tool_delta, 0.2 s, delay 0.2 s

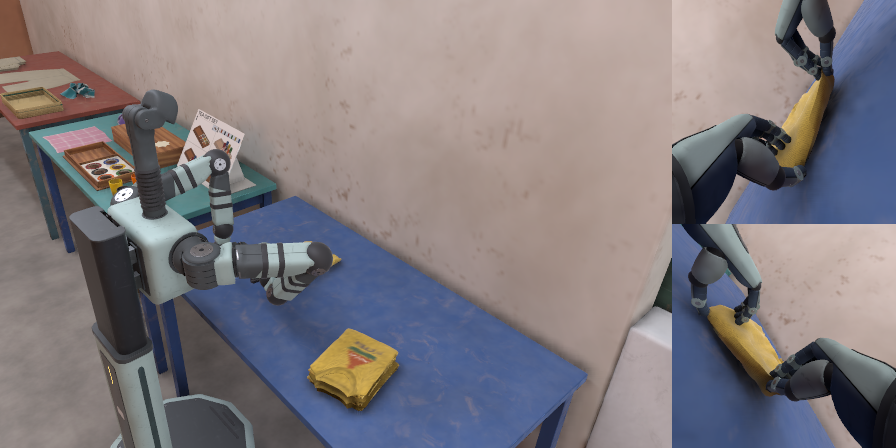R -121 1103 1538, 28 83 48, 28 -55 79, 0, tips 13 29 106, 18 41 105, 3 42 106, -11 38 102. L -208 1128 1628, 48 84 27, -80 54 -26, 35, tips 12 -17 104, 18 -65 105, 4 -65 106, -10 -65 102. Base. Camera 1151, 1 51 86, 100 -2 0

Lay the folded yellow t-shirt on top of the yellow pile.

R500500500t506544471i495474484m501485491r500500500 L499495505500500500505t500505501i500500500m500500500r500500500
